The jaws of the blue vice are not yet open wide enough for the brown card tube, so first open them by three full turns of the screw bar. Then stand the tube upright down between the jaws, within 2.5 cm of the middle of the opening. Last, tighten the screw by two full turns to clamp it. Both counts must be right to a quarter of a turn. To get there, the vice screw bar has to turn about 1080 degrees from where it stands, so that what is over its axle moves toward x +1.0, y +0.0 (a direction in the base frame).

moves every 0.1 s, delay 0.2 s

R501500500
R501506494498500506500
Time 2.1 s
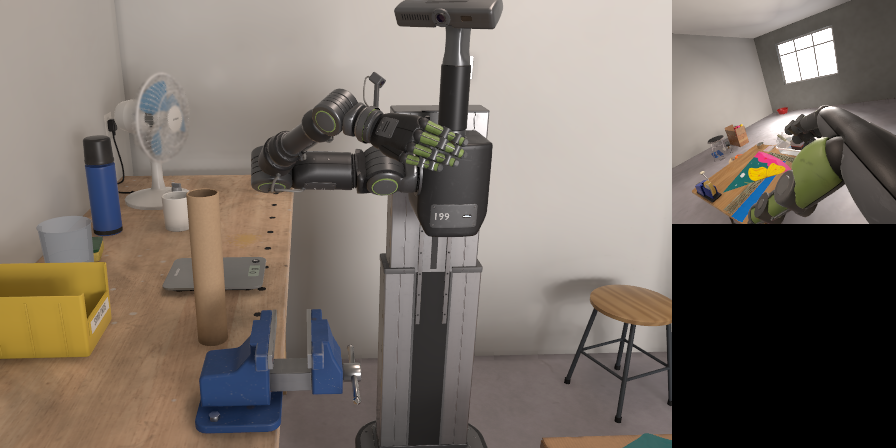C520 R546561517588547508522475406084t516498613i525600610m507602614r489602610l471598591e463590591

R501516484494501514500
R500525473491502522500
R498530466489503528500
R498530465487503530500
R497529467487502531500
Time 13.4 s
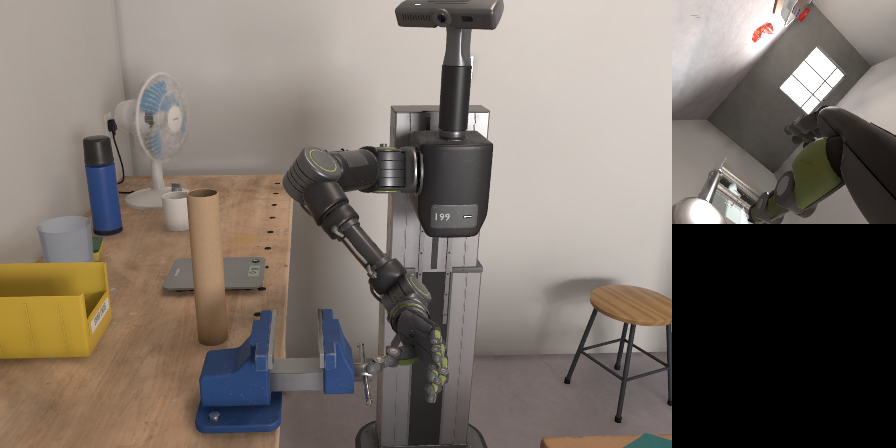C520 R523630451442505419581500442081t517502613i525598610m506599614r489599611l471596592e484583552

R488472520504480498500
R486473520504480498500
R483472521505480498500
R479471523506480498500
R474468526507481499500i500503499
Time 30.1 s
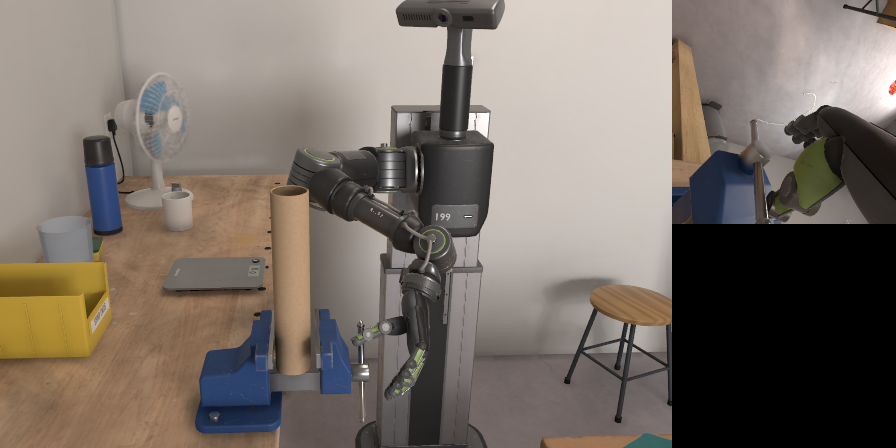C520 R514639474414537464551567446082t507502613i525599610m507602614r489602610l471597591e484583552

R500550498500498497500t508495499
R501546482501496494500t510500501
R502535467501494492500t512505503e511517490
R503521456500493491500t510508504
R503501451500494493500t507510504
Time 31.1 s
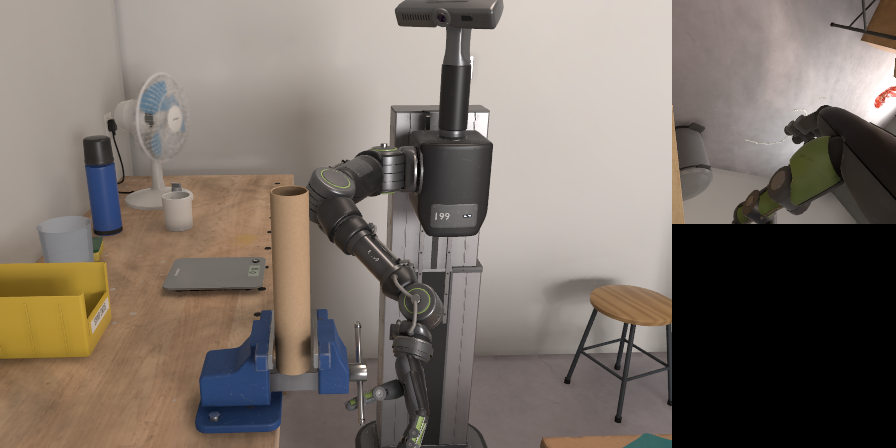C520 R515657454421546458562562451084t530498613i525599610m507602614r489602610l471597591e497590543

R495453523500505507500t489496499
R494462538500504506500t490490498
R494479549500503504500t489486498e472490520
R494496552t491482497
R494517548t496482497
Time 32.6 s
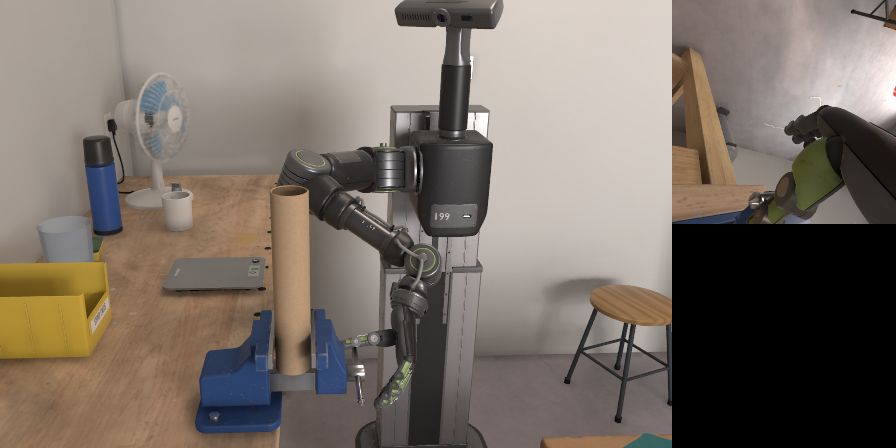C520 R511649480414537465551567446084t517492612i525599610m507602614r489602610l471597591e483584553

R515495503t501505501e505502495
R527491505t500505501
R537487508
R543482512t499502501
R542478515t497500500
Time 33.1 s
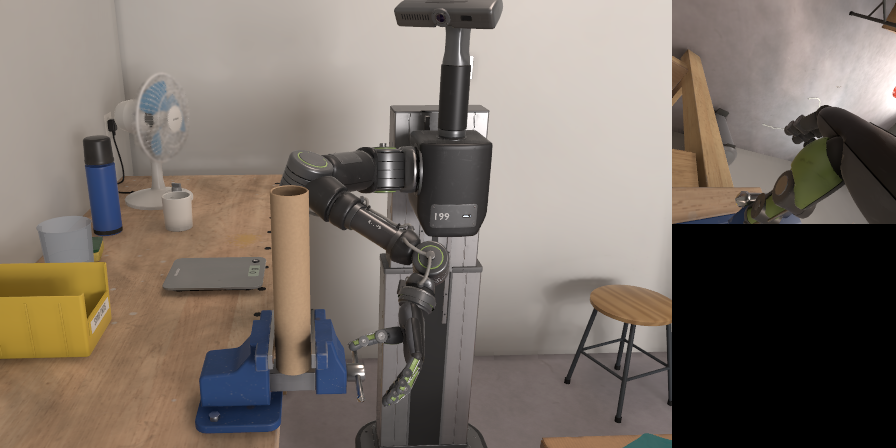C520 R518648482414537465551568447084t519498613i525599610m507602614r489602610l471597591e487583549

R536475515t497499500e519491490
R529475513e515492493
R521477510e510492496
R512480506e505493499
R506486504
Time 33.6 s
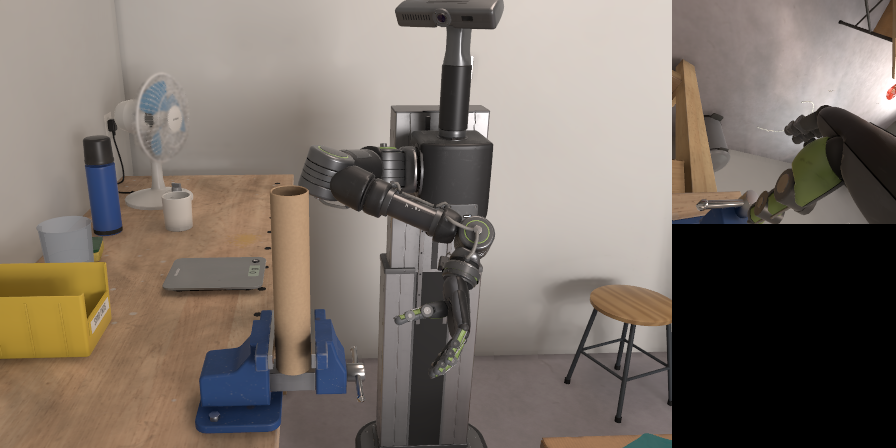C520 R536636488414537465551567446084t516498614i525599610m507602614r489602610l471597591e495578545

hold
hold
R501499500
hold
hold
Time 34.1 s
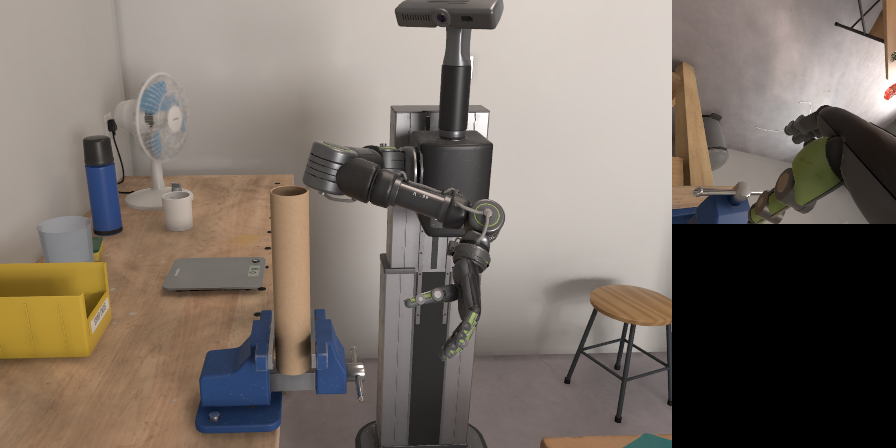C520 R538632489414537465551567446084t516498614i525599610m507602614r489602610l471597591e496577545

hold
hold
R500500500
hold
hold
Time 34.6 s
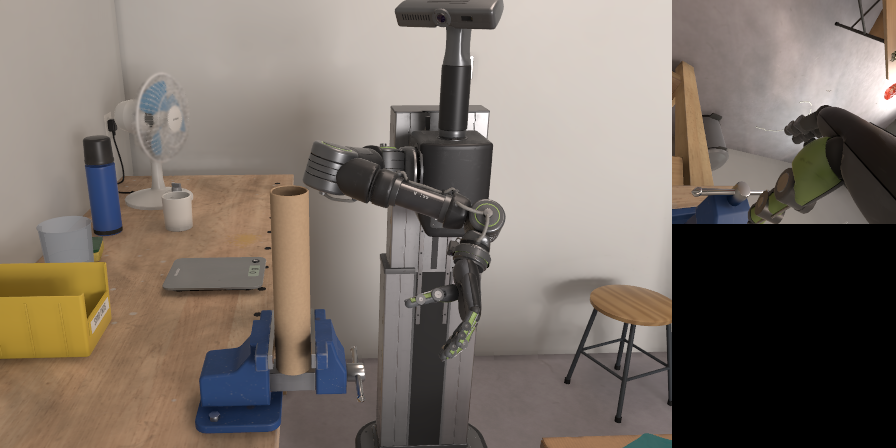C520 R538632489414537465551567446084t516498614i525599610m507602614r489602610l471597591e496577545

hold
hold
hold
hold
hold
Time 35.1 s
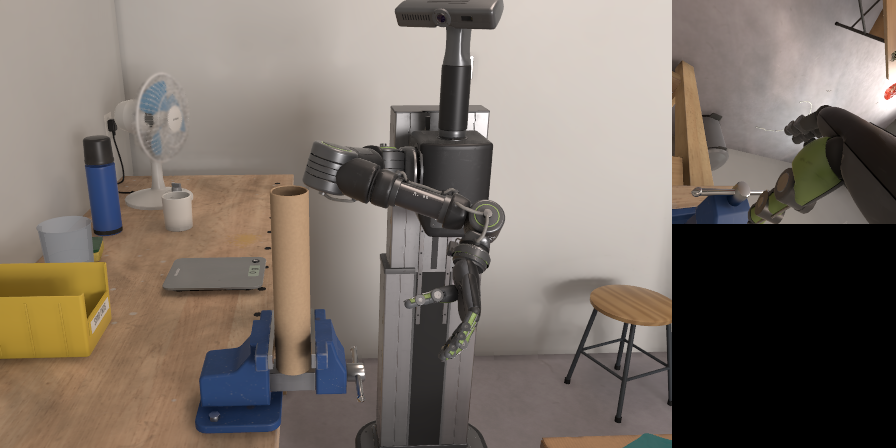C520 R538632489414537465551567446084t516498614i525599610m507602614r489602610l471597591e496577545

done
